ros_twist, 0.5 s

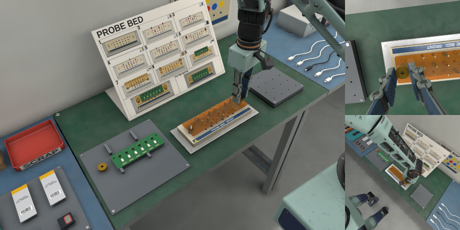R 468 -88 75, -1 0 -100, -22 98 0, 24. Base. Camera -8 411 690, 61 -32 -72, -51 -86 -5

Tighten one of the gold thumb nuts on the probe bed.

twist: {linear: {x: 0.000, y: 0.000, z: 0.000}, angular: {x: 0.00, y: 0.00, z: 0.00}}
gripper: {position: 0.040}
cmd_vel: {linear: {x: 0.000, y: 0.000}, angular: {z: 0.000}}
